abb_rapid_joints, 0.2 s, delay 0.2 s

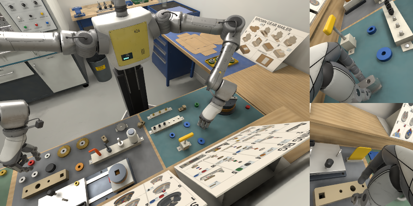R joints 53 112 -73 106 -112 49 -109, 474 -614 169, 0 1 -100, 71 -70 0, 10, tips 16 33 135, 17 71 136, 7 47 81, -11 43 71. L joints 73 61 -93 105 99 -29 -25, 617 179 32, 0 1 -100, -27 96 1, 5, tips 16 -36 135, 17 -66 136, 7 -47 80, -11 -43 71. Torso joints 769. Camera 897 -240 732, -60 27 -75, 47 88 -6
T_ROB_R: MoveAbsJ [53.2,112.3,-72.5,106.4,-112.1,48.7,-108.6], vmax, fine, tool0;
T_ROB_R: g_MoveTo 10.3;
T_ROB_R: Set_thumb [15.6,32.6,134.5];
T_ROB_R: Set_index [16.8,71.2,135.7];
T_ROB_R: Set_middle [6.7,46.9,80.6];
T_ROB_R: Set_ring [-10.9,43.4,71.1];
T_ROB_L: MoveAbsJ [73.4,61.0,-92.7,105.3,99.0,-29.4,-25.1], vmax, fine, tool0;
T_ROB_L: g_MoveTo 4.9;
T_ROB_L: Set_thumb [16.0,-35.7,134.9];
T_ROB_L: Set_index [17.1,-66.4,136.0];
T_ROB_L: Set_middle [6.9,-47.2,80.2];
T_ROB_L: Set_ring [-11.1,-43.5,71.1];
Set_torso [768.9];

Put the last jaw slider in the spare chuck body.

T_ROB_R: g_MoveTo 10.6;
T_ROB_R: Set_thumb [15.7,32.6,134.6];
T_ROB_R: Set_index [16.6,71.6,135.7];
T_ROB_R: Set_middle [6.6,46.8,80.5];
T_ROB_R: Set_ring [-10.9,43.4,71.2];
T_ROB_L: MoveAbsJ [73.6,61.4,-92.5,105.7,99.2,-29.7,-25.1], vmax, fine, tool0;
T_ROB_L: g_MoveTo 0.0;
T_ROB_L: Set_thumb [18.3,-54.7,128.3];
T_ROB_L: Set_index [19.8,-48.7,129.5];
T_ROB_L: Set_middle [6.9,-47.5,75.2];
T_ROB_L: Set_ring [-11.1,-43.5,66.2];
